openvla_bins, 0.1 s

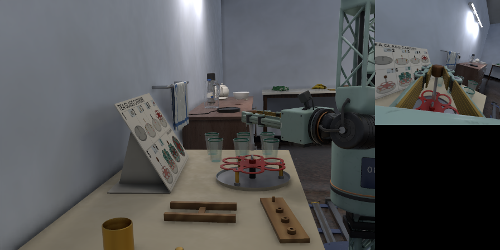R 203 -26 1096, -53 -12 84, 84 -12 52, 35. Camera 358, -4 -99 -16

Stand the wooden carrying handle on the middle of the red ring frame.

128 129 128 128 128 128 0
